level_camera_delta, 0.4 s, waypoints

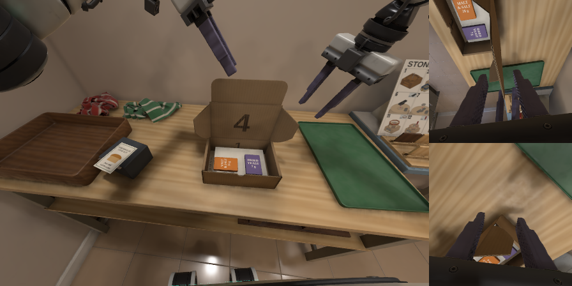R 295 235 379, -16 97 17, 47 22 -85, 54. L 41 127 398, 57 82 -7, 9 2 100, 44. Base. Head -3 46. Camera 459, 0 72 69, 100 0 0

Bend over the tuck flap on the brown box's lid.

R494511520511453495500 L500500500500500500500 B500500500
